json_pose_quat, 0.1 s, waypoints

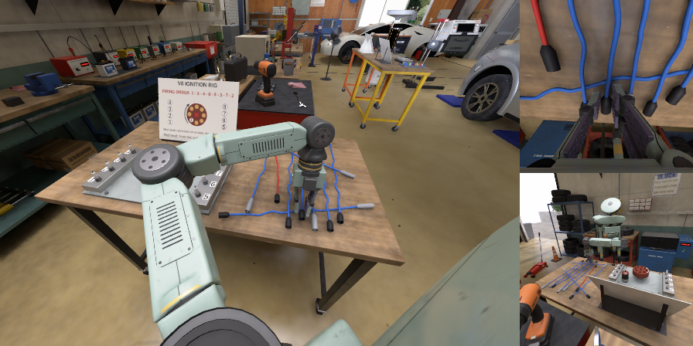R 471 -324 896, -17 12 -98, -57 -82 0, 18. Base. Head -29 41. Camera 230 -40 1351, 66 -36 -66, -48 -88 0
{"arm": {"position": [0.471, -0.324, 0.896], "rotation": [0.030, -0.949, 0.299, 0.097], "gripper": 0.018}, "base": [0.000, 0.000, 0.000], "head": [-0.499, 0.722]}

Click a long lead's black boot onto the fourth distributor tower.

{"arm": {"position": [0.477, -0.329, 0.929], "rotation": [0.030, -0.949, 0.299, 0.096], "gripper": 0.000}, "head": [-0.486, 0.724]}
